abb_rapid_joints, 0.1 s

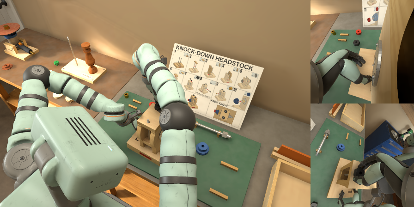R joints 129 9 -110 43 -98 140 -61, 499 47 244, 12 18 -98, -51 -83 -22, 26, tips 14 20 104, 21 59 106, 6 60 105. L joints 102 65 -104 125 -135 61 -54, 460 116 74, -4 -57 -82, -75 -52 40, 39, tips 12 -13 105, 20 -65 105, 5 -65 105. Torso joints 241. Base. Camera -18 -256 908, 58 36 -74, 50 -87 -3
T_ROB_R: MoveAbsJ [129.2,8.7,-109.7,43.0,-97.6,140.0,-61.4], vmax, fine, tool0;
T_ROB_R: g_MoveTo 26.4;
T_ROB_R: Set_thumb [14.4,20.5,104.2];
T_ROB_R: Set_index [20.7,58.8,105.6];
T_ROB_R: Set_middle [5.6,60.3,105.3];
T_ROB_L: MoveAbsJ [101.8,64.7,-104.0,124.8,-135.5,61.4,-53.9], vmax, fine, tool0;
T_ROB_L: g_MoveTo 39.4;
T_ROB_L: Set_thumb [12.0,-13.2,104.6];
T_ROB_L: Set_index [19.9,-65.1,105.2];
T_ROB_L: Set_middle [5.0,-65.3,105.1];
Set_torso [241.3];
Set_base [0.0,0.0,0.0];

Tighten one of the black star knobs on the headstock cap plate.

T_ROB_R: MoveAbsJ [126.0,6.1,-109.4,33.0,-94.5,147.5,-42.7], vmax, fine, tool0;
T_ROB_R: g_MoveTo 11.4;
T_ROB_R: Set_thumb [12.4,34.6,100.2];
T_ROB_R: Set_index [18.8,49.0,103.3];
T_ROB_R: Set_middle [4.7,51.3,103.1];
T_ROB_L: MoveAbsJ [101.3,64.3,-104.0,124.4,-135.6,61.1,-53.5], vmax, fine, tool0;
T_ROB_L: g_MoveTo 46.7;
T_ROB_L: Set_thumb [14.5,-11.8,105.2];
T_ROB_L: Set_index [19.8,-65.3,105.3];
T_ROB_L: Set_middle [4.3,-76.1,107.1];
Set_base [-0.1,0.2,0.0];
